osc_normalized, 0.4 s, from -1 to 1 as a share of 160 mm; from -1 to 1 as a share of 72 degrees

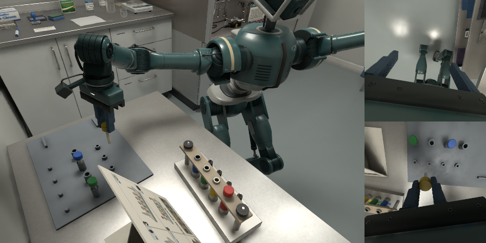R 268 -677 205, 4 -7 -100, -81 -58 1, 24. L 377 177 289, 0 0 -100, 0 -100 0, 110. Base. Camera 775 -654 606, -72 28 -63, 35 94 3

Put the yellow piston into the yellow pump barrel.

[0.264, 0.311, 0.032, -0.005, 0.002, 0.056, 1.00, 0.000, 0.000, 0.000, 0.000, 0.000, 0.000, -1.00, 0.000, 0.000, 0.000]
